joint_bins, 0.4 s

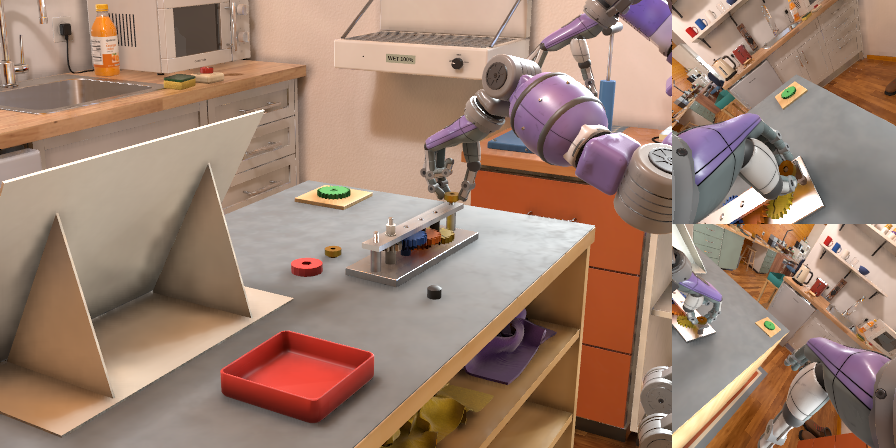R joints 156 17 -80 126 -87 100 -71, 354 38 215, 0 0 -100, 100 0 0, 96, tips 15 -12 123, 21 106 124, 4 106 125, -13 107 122. L joints 72 71 -23 121 71 -80 23, 490 292 81, -1 0 -100, -96 27 1, 20, tips 15 -27 124, 24 -61 125, 7 -63 125, -10 -41 63. Torso joints 352. Base. Camera 188 1698 489, 32 -90 -31, -94 -34 -1

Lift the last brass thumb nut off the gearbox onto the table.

128 128 128 128 128 128 128 255 128 128 128 128 128 128 128 128 128 128 128 128 137 121 122 140 97 103 184 14 128 127 128 128 129 128 128 128 128 128 128 125 128 128 128 128
